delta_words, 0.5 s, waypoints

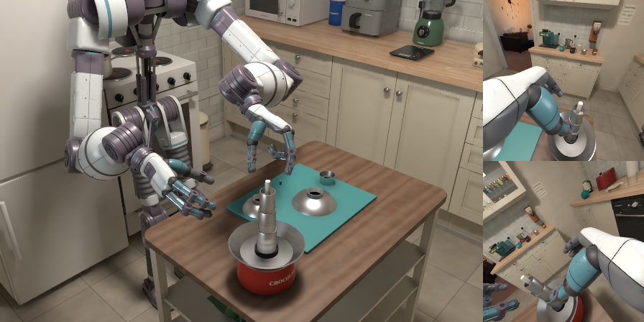R -89 632 962, 89 46 4, 5 0 -100, 100, tips 21 -3 153, 30 118 155, 6 118 155. L 67 614 1053, -11 79 -60, -96 9 28, 49, tips 21 -11 154, 21 -105 155, 9 -54 93. Base. Camera 929, -1 49 87, 100 1 0

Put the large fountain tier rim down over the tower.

R right 1 up 1 away 1 tipaway 0 close 1t500501500i500499500m500500500 L right 70 down 74 away 161 tipnear 4 ccw 8 tipleft 6 open 3t500503500i500498500m500500500 B500500500
